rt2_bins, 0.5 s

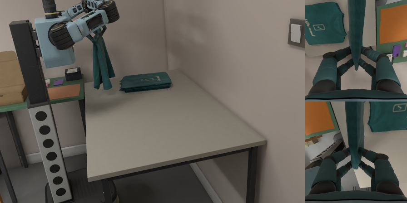R 278 156 370, 0 0 -100, 94 -35 0, 2, tips 19 -11 129, 19 8 129, -19 8 129, -19 -9 129. L 349 352 370, 0 0 -100, -94 35 0, 3, tips 18 10 129, 19 -9 128, -19 -9 129, -19 10 129. Base. Camera -5 -1591 643, 31 87 -38, 93 -36 -9

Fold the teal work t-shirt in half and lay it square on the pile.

0 128 131 115 127 127 139 255 128 128 128 128 128 128 128 128 128 128 128 128 119 133 116 128 128 139 255 128 128 128 128 128 128 128 128 128 128 128 128 128 128 128
